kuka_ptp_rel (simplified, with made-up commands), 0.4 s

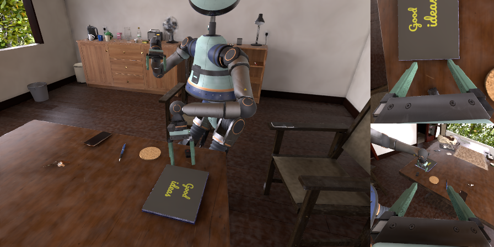R joints 37 33 -18 139 -103 79 -5, 365 -38 313, 33 83 -45, 94 -32 11, 80. L joints 35 54 -45 99 -146 98 77, 447 424 26, 13 45 -88, 75 -63 -21, 80. Torso joints 341. Camera 789 1082 608, -42 -78 -47, -88 47 0

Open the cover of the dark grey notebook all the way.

R: PTP_REL {A1 0.13, A2 -0.02, A3 0.00, A4 -0.01, A5 0.05, A6 0.06, A7 0.08}
L: PTP_REL {A1 1.69, A2 1.41, A3 0.01, A4 1.32, A5 1.12, A6 1.26, A7 -0.30}
